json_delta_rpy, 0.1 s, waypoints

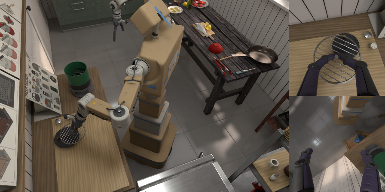R 370 -174 1237, 0 0 -100, 0 100 0, 126, tips 0 -74 146, 0 74 147. L 295 613 1068, 43 31 -85, 57 -82 0, 7, tips 0 11 145, 0 -12 146. Base. Camera -332 1029 2148, 24 -60 -77, -92 -39 2

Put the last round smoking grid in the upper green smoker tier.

{"right": {"position": {"x": 0.1, "y": 0.2, "z": 0.2}, "rotation": {"roll": 0.3, "pitch": -0.1, "yaw": 0.0}}, "left": {"position": {"x": 39.5, "y": -67.0, "z": 26.5}, "rotation": {"roll": -0.2, "pitch": 0.1, "yaw": -9.8}, "grip": 0.00, "thumb": {"thumb_x": 0.0, "thumb_y": -14.3, "thumb_z": -6.6}, "index": {"index_x": 0.0, "index_y": 21.7, "index_z": -10.4}}, "base": {"forward": -0.2, "left": 0.1, "turn_left": 0.1}}
